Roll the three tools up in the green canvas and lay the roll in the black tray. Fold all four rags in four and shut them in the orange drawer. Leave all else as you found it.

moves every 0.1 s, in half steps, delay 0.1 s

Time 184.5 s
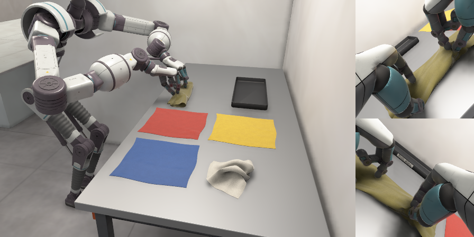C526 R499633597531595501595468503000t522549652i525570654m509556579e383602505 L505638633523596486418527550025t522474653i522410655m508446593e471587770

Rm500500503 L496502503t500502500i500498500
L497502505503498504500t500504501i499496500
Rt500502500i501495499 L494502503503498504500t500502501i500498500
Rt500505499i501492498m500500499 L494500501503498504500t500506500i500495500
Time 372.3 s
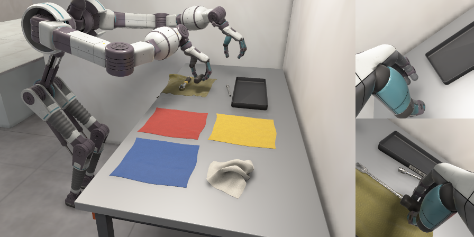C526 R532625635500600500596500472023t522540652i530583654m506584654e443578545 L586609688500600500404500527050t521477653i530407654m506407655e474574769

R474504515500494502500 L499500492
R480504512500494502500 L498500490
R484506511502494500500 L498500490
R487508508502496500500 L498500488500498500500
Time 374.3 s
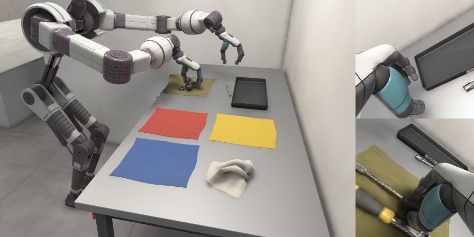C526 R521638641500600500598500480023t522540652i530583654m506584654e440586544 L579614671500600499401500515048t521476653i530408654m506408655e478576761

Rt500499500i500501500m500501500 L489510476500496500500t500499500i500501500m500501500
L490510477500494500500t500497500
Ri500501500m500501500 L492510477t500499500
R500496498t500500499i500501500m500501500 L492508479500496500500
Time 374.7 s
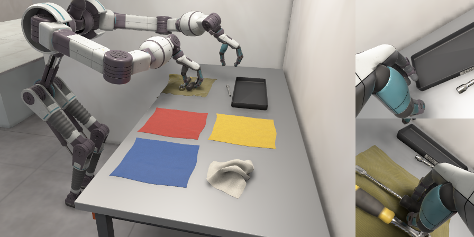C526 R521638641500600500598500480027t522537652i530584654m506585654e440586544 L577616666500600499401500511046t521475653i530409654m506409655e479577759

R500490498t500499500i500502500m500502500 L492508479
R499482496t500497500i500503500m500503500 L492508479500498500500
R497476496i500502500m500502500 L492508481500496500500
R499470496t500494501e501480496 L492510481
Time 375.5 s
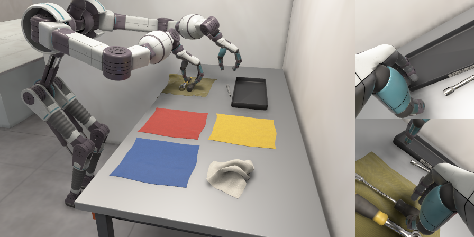C526 R521630639500600500598500480037t521530653i530588654m506588654e440581542 L574620658500600499400500507046t521475653i530409654m506409655e480579754

R496474491t500499500 L492510479
R497476486500498500500 L492510479
R499478482500496500500t500499500 L492510481500498500500
R497480474500496500500 L492510481500496500500
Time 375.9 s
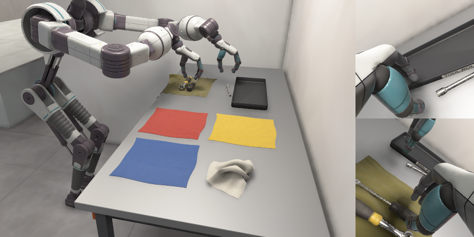C526 R521624637500600500598500480038t521529653i530588654m506587654e439578540 L573622654500600499400500505046t521475653i530409654m506409655e481580751

R494482469500496500500 L492510479
R493482461500496500500 L492510479500498500500
R493482452500494500500e470482461 L494510479
R492484447 L494510479500498500500
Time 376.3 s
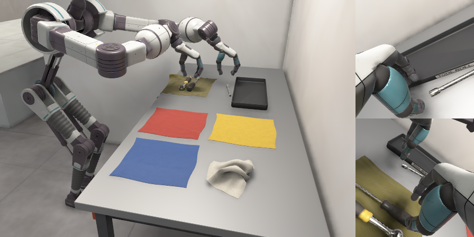C526 R520620631500600500599500483038t521529653i530588654m506587654e435577535 L571624650500600499400500503046t521475653i530409654m506409655e482581748

R492484443500496500500t500499500m500501500 L492510479502496500500
R491486439500494502500 L492512479
R492486434500494502500 L492512479500498500500
R489488431500496500500e451490452 L494512481500498500500
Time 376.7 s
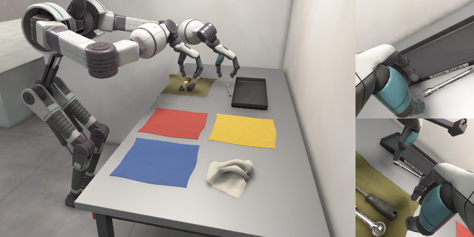C526 R518617619500600500599500487039t521528653i530588654m506588654e428574526 L570626645501600500400501501046t521475653i530409654m506409655e483583744

R490490435500496500500e451488454 L494510481500498500500
R492492457
L497502496
hold
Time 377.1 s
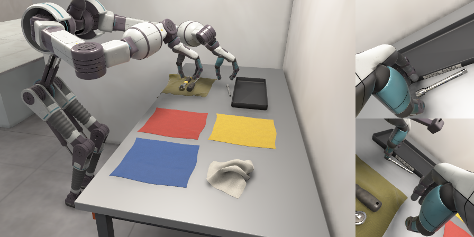C526 R516614607500600500599500490040t521528653i530588654m506588654e419572518 L568628641501600500400501500046t521475653i530409654m506409655e483584741

hold
hold
hold
R500500498
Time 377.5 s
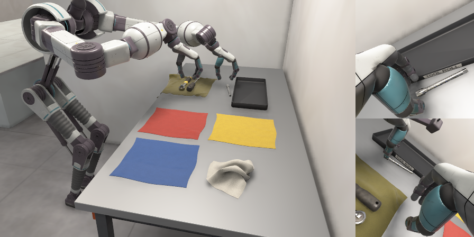C526 R516614607500600500600500490040t521528653i530588654m506588654e419572518 L568628642500600500400500500046t521475653i530409654m506409655e483584742

R502500498
hold
hold
hold
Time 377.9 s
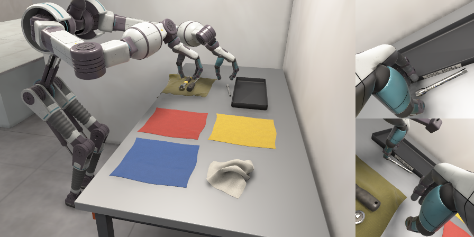C526 R516614606500600500599500490040t521528653i530588654m506588654e419572518 L568628642500600500400500500046t521475653i530409654m506409655e483584742

L500508500
L500518500e500500500
L500522500
L500520500
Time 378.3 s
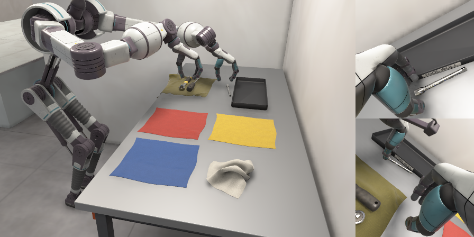C526 R516614606500600500599500490040t521528653i530588654m506588654e419572518 L568630642500600500400500500046t521475653i530409654m506409655e483584742

L498520500
L498518500
L498514500
L498514502500498500500t500499500i500501500m500502500
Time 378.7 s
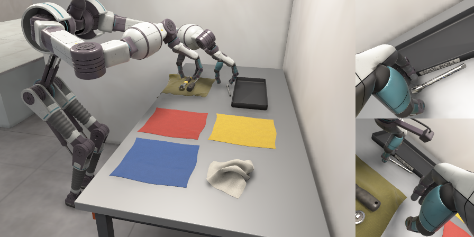C526 R516614606500600500599500490040t521528653i530588654m506588654e419572518 L568634642500600500400500500046t521475653i530409654m506409655e483586742

L498514502t500498500m500501500
L498512500t500493499i500504500m500502500
L496512501t500498500i500502500m500502500
L496512501t500497500
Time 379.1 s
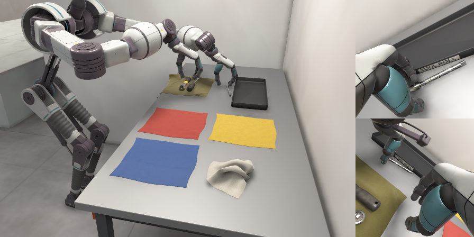C526 R516614606500600500599500490040t521528653i530588654m506588654e419572518 L568637642500600500400500499040t522471653i530412654m506411654e482587742

L496512501t500493499i500504499m500504499
L496512501500498500500t500495499i500502499m500502499
L496512501i500502500m500502500
L496508501t500499500i500501500m500502500
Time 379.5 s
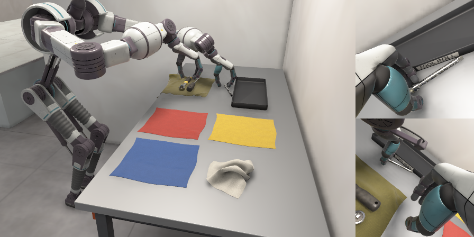C526 R516614606500600500599500490040t521528653i530588654m506588654e419572518 L567639642501600500400501498032t522466652i530414653m506414654e482588742

L496506501t500499500i500502500
Lt500497500i500503500m500502500
L500502500t500496500i500503500m500502500
Lt500501501i500499501
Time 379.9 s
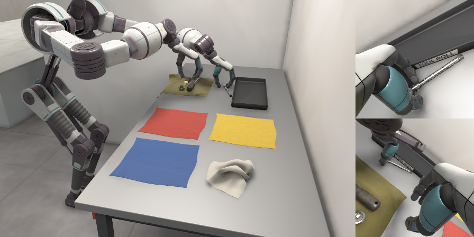C526 R516614606500600500599500490040t521528653i530588654m506588654e419572518 L566640642501600500400501498028t522464652i530417654m506416654e482589743

Lt499501501i500501501m500503501
Li500499500m500499500
Lt500493499i500505499m500502500
Lt501487497i500508498m500504499
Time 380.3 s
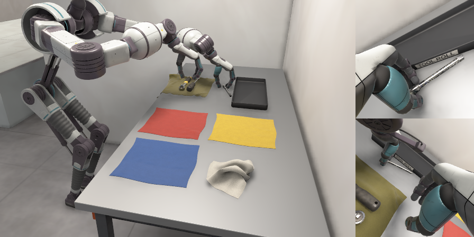C526 R516614606500600500599500490040t521528653i530588654m506588654e419572518 L566640642500600500400500498026t521464653i530417654m506417654e482589742

L502502500t502482494i500512497m500507498
Lt501486495m500506498
Li500509498
L502500500i500510497m500504499
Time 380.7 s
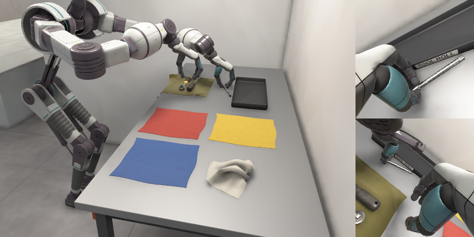C526 R516614606500600500599500490040t521528653i530588654m506588654e419572518 L567640642500600500400500498012t522454650i530422653m506422653e482589742

Lt501489497i499511497
Lt502487496m500505499
Lt502486496i499511497
Lt502485495
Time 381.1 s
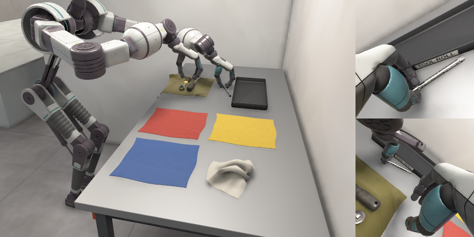C526 R516614606500600500599500490040t521528653i530588654m506588654e419572518 L567640642501600500400501498011t522455651i529423653m505423653e482589742

Lt502484495i500512496m501505498
Li500513496m501506498
hold
hold
L498492502t502483494i500513496
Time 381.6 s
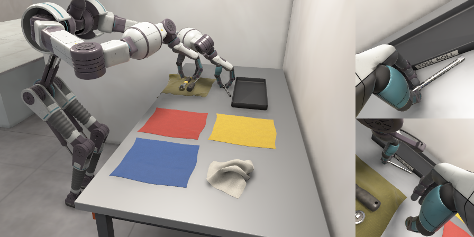C526 R516614606500600500599500490040t521528653i530588654m506588654e419572518 L567640642501600500400501498010t522454651i530423654m506424653e482589742

L497484505
L497476505
L495474505500502500500e502482510
L495472505
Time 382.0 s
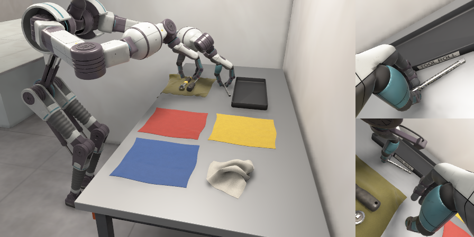C526 R516614606500600500599500490040t521528653i530588654m506588654e419572518 L566638643501600500400501498010t522454652i530424654m506424654e482588743

L495476505500502502500t501491497i500506498m500503499
L495478505500502502500t499513505i500493503m499496503
L497476505500502500500t499510505i500496503m499499503
L497476505500502500500t499506504i500499502m500501502
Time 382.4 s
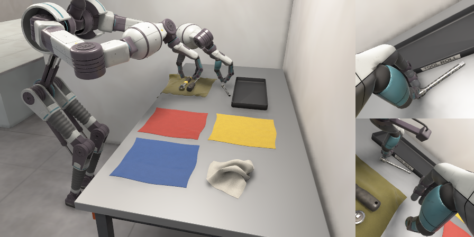C526 R516614606500600500599500490040t521528653i530588654m506588654e419572518 L565632644500600500400500500000t522446650i530430653m506429652e482585745

L495476505500502500500t500498501i500503500m500504500
L497486505t500495500i500505500m500505500
Lt500496500i500505500m500505500
Li500505500m500505500
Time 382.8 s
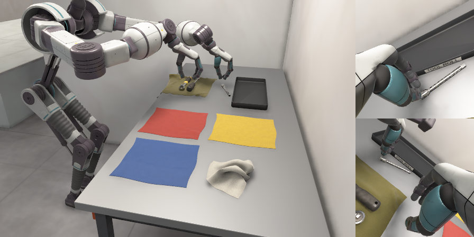C526 R516614606500600500599500490040t521528653i530588654m506588654e419572518 L564628645501600500400501501000t521451653i530429654m506431654e482584746

L500500500i500504500
Lt500506501i500494502m500505497
Lt500524504i500481504m502513482
Lt501538503i496454502m503516459
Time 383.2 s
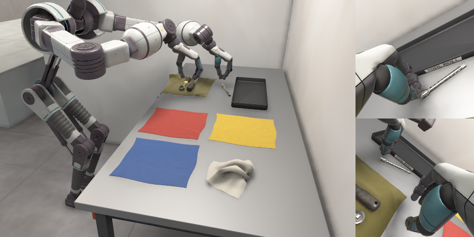C526 R516614606500600500599500490040t521528653i530588654m506588654e419572518 L564628645500600500400500501000t521451654i530432655m506436654e482584747

Lt501545500i493453499m503506449
Lt501533497i494467496m501498463
Lt500528495i495480495m499496484
Lm500498496
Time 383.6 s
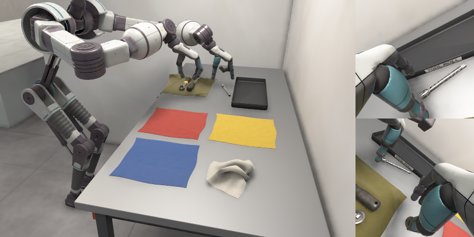C526 R516614606500600500599500490040t521528653i530588654m506588654e419572518 L564628645500600500400500501062t522498656i524381656m509449599e482584747

Lm500498497
Lm500498497
Lt500499501i500499500
L501502496500498500500
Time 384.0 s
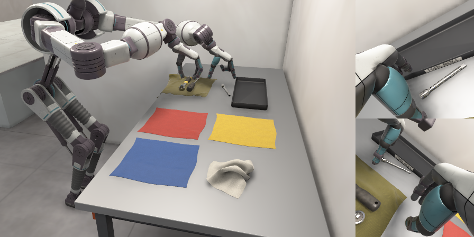C526 R516614606500600500599500490040t521528653i530588654m506588654e419572518 L564628645500600500400500501083t522513652i522373654m509446594e482584747

L501504494t500494502i500502501
L501504494500498500500t500490502i500506502m500500499
L501504496500496500500t499499500i499504501m499500500
L501504496t499500500i499502500m500500501
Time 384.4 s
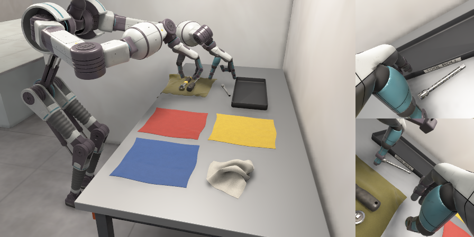C526 R516614606500600500599500490040t521528653i530588654m506588654e419572518 L565628644500600500400500500076t522508654i522376655m509446593e482584745

L501504494500498500500t500498499i500503499m500500501
L501504494500498500500t500495501i500503501m500500499
L501502494500496500500t500501500i500499500m500500499
L501502494t499500500i500502500
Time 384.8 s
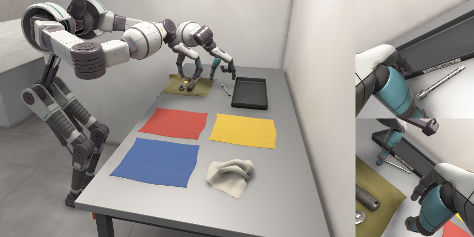C526 R516614606500600500599500490040t521528653i530588654m506588654e419572518 L565629643500600500400500498071t522504654i521380655m508446593e482584744

L501502494500498500500t500497499i500504499
L501504494500498500500t500492499i500504498m500500501
L501504494500496500500t500491499i500504498
L501504494t500497500i500499500m501500500
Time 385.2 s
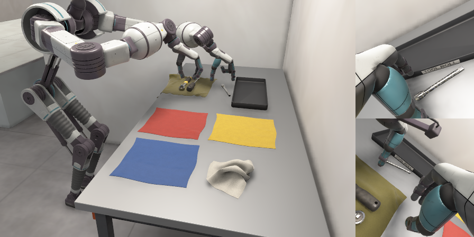C526 R516614606500600500599500490040t521528653i530588654m506588654e419572518 L565630642500600500400500496065t521501654i521385655m508446593e483585742

L501504496500498500500t500489501i500508501m500500497
L501504496500498500500t500497500i500504500m500500499
L501504494500496500500t500497499i500506499m500500501
Lt500499499i500500499m500500502
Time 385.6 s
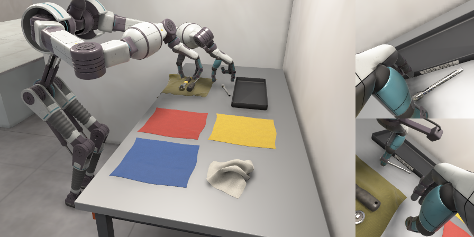C526 R516614606500600500599500490040t521528653i530588654m506588654e419572518 L565631641500600500400500494052t521491654i521392655m509446591e483585741

L501502494500498500500t500496500i500504500
L501502494500498500500t500495498i500505497
L501504492500498500500t500494500i500506500m500500499
L501504494500496500500t500499500i500501498m499500500
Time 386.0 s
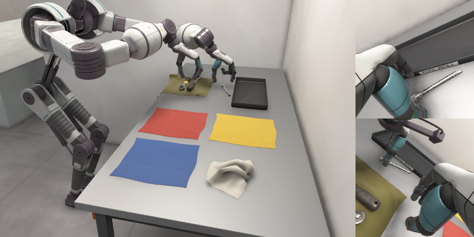C526 R516614606500600500599500490040t521528653i530588654m506588654e419572518 L565631639500600500400500492047t522489653i521396654m509446593e483586739

L501504494t500499497i500503494m499500500
L501502496t501497492i501503491m500500501
L501504496500498500500i501503492m501500500
L501504496500496500500t500498494i501504492
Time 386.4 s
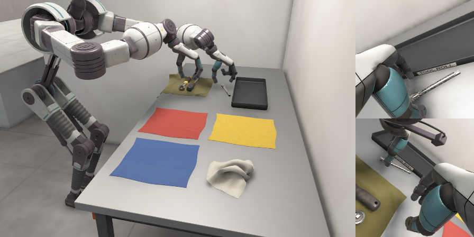C526 R516614606500600500599500490040t521528653i530588654m506588654e419572518 L566632638500600500400500490041t522484649i522401647m508446593e484586737

L501504494t501496491i502504492
L501502494500498500500t501494490i501504492
L501502494500498500500t501495491i501504496
L501504494500496500500t501496495i501504498
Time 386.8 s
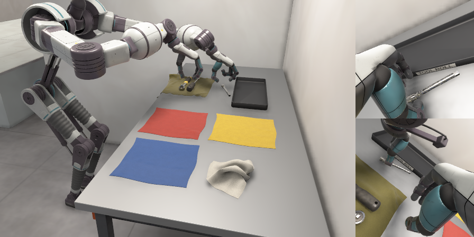C526 R516614606500600500599500490040t521528653i530588654m506588654e419572518 L566633637500600500401500488032t523479638i524407637m509446593e484587736

L501504494t501496498i501504500
L499504494500498500500i500505500
L501502494500498500500t500495500i500505500
L501504494500496500500t500498500i501505500
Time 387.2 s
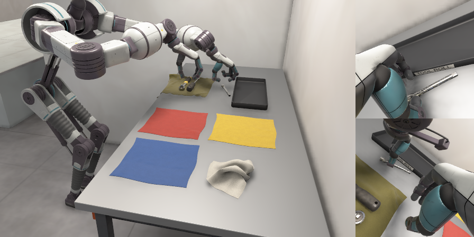C526 R516614606500600500599500490040t521528653i530588654m506588654e419572518 L566633636500600500401500486025t524474633i525412635m509446593e484587734

L501504494t500496500i501505500
L501504494500498500500t500497500
L501502496500498500500t500497500
Lt500497500i500501500
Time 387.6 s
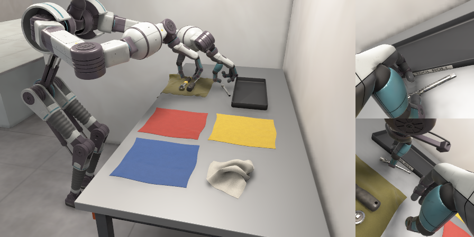C526 R516614606500600500599500490040t521528653i530588654m506588654e419572518 L566634634500600500401500484017t524470633i526418635m509446593e484587732

Lt500496500
Lt500499500i500502500
Lt500496498i501506498m500500497
Lt500499500i499500500m499500500
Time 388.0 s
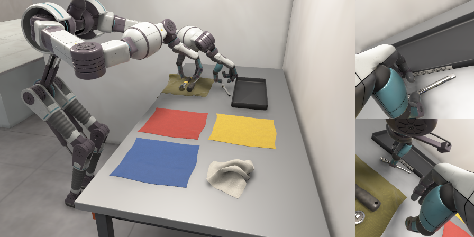C526 R516614606500600500599500490040t521528653i530588654m506588654e419572518 L566634634500600500401500483013t525466633i526419635m509446593e484588732

Li500498500m500500501
L500500498
hold
hold
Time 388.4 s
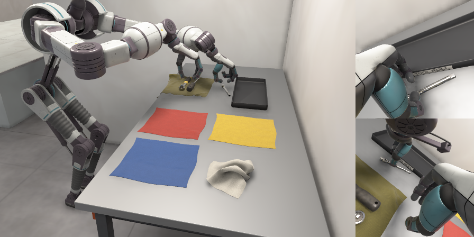C526 R516614606500600500599500490040t521528653i530588654m506588654e419572518 L566634634500600500401500483011t524464633i526420635m509446593e484588731

hold
L498510500e500498502
L496520501
L494524501
L494524499
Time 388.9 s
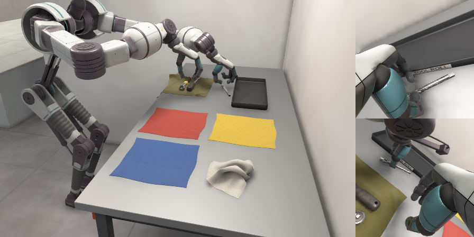C526 R516614606500600500599500490040t521528653i530588654m506588654e419572518 L566636634500600500401500483012t524465633i526419635m509446593e484588732

L494522499
L494520499
L496518501
L496516501
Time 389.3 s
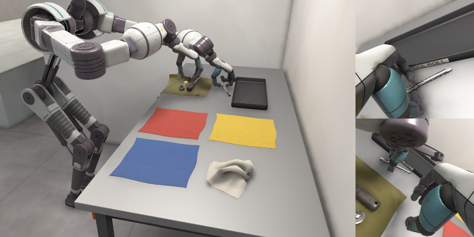C526 R516614606500600500599500490040t521528653i530588654m506588654e419572518 L564641634500600500401500483012t524465633i526419635m509446593e484590732

L496514501
L496512501
L494516501
L494518499i499500502
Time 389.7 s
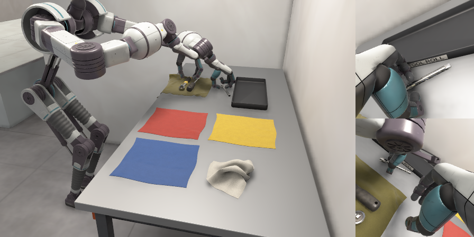C526 R516614606500600500599500490040t521528653i530588654m506588654e419572518 L564643634500600499401500483012t524465633i526419634m509446593e483592732

L494520499
L494522499
hold
hold
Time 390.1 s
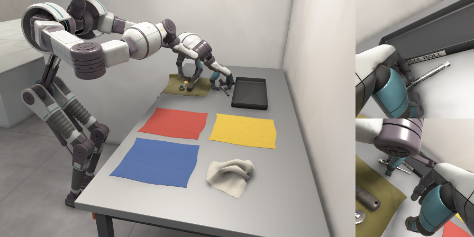C526 R516614606500600500599500490040t521528653i530588654m506588654e419572518 L563645634500600500401500483012t524465633i526420635m509446593e483593733

hold
hold
L500506500
Lt500498500i500502500
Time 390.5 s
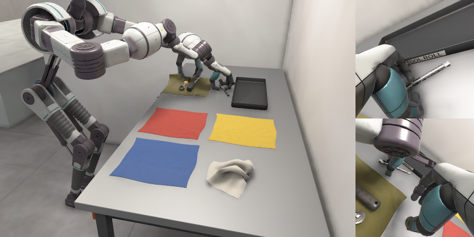C526 R516614606500600500599500490040t521528653i530588654m506588654e419572518 L563645634500600499401500483012t524465633i526419635m509446593e483593733

Lt500495500i501505500
hold
Li501504501
Li500504501
